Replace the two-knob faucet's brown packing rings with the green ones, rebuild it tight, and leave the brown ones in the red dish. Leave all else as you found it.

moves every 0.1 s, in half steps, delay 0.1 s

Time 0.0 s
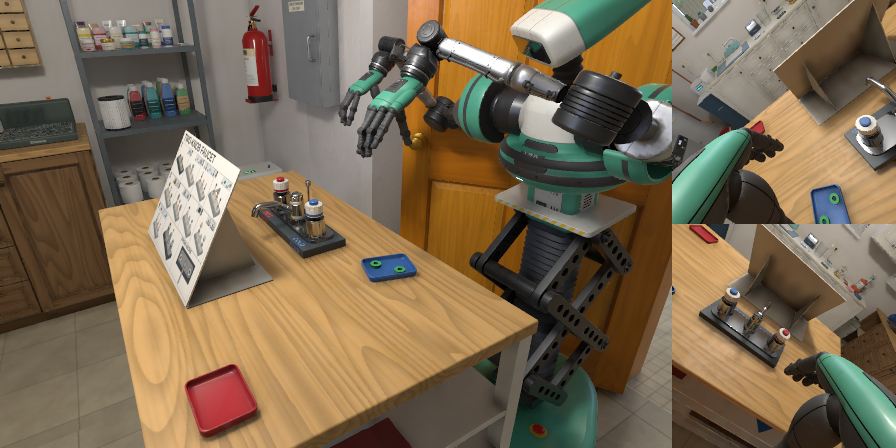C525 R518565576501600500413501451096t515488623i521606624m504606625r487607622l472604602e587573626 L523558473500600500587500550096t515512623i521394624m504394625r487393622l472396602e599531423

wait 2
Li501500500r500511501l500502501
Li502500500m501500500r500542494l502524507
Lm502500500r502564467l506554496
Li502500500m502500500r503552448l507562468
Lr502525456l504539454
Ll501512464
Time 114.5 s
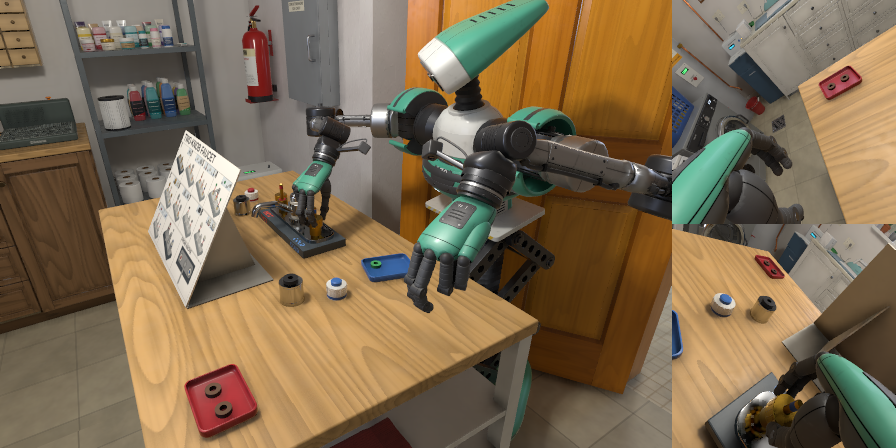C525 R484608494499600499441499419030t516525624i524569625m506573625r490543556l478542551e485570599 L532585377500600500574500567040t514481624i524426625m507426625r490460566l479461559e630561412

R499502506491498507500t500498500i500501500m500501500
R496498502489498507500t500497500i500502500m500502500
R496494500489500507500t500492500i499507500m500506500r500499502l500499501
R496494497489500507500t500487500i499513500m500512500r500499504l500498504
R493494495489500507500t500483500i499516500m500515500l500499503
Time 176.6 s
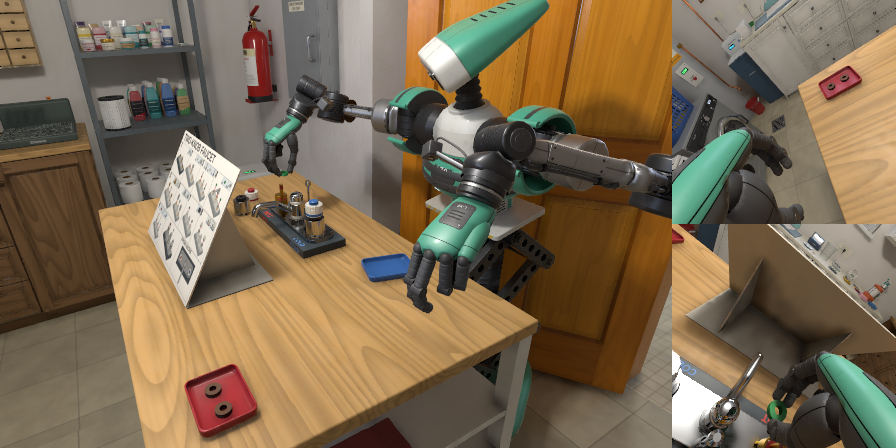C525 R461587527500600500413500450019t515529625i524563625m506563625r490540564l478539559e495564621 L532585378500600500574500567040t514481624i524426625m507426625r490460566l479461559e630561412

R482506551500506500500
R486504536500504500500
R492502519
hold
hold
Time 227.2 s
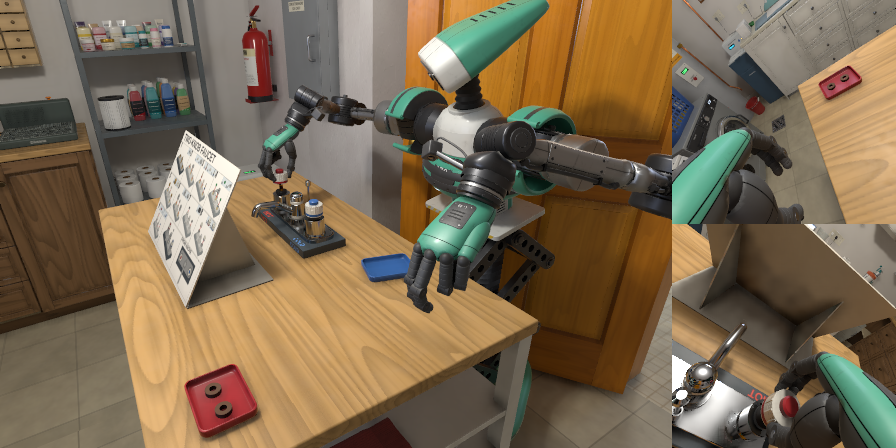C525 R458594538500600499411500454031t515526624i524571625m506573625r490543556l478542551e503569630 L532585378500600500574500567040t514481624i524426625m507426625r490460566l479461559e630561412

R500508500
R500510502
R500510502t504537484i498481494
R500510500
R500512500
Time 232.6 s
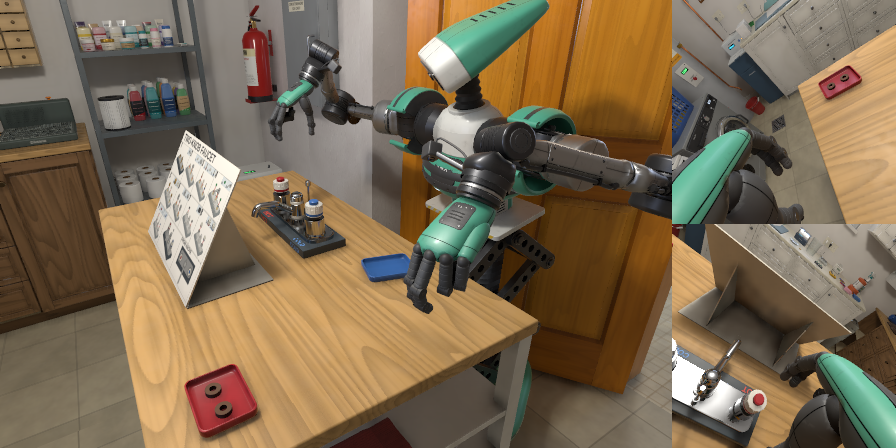C525 R469566543500600500411501454080t515499624i524594626m506594625r490540566l479540559e499564625 L532585378500600500574500567040t514481624i524426625m507426625r490460566l479461559e630561412

hold
hold
hold
hold
hold
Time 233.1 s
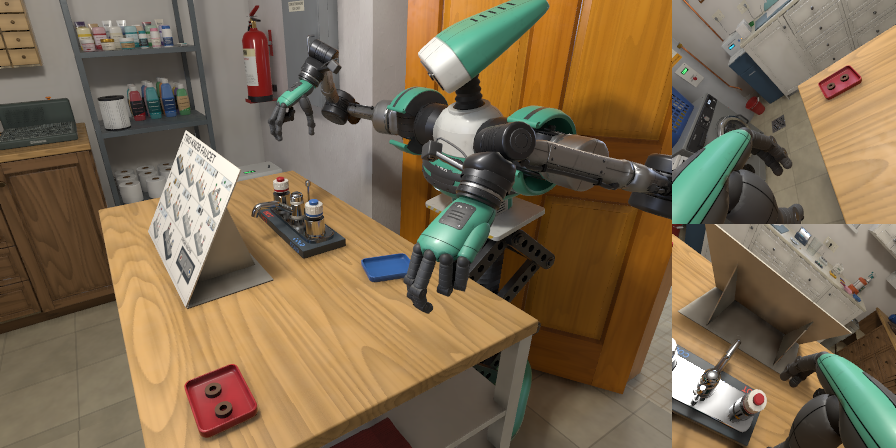C525 R469566543501600500411501454080t515499624i524594626m506594625r490540566l479539559e499564625 L532585378500600500574500567040t514481624i524426625m507426625r490460566l479461559e630561412

hold
hold
hold
hold
hold
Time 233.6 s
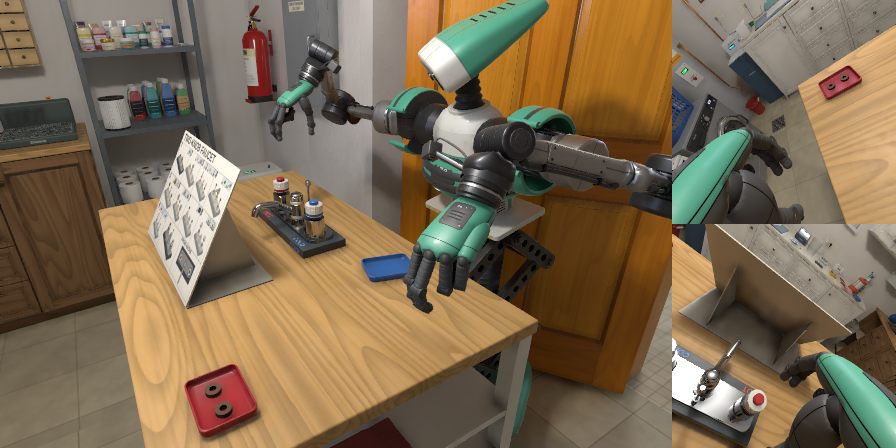C525 R469566543501600500411501454080t515499624i524594626m506594625r490540566l479539559e499564625 L532585378500600500574500567040t514481624i524426625m507426625r490460566l479461559e630561412

done
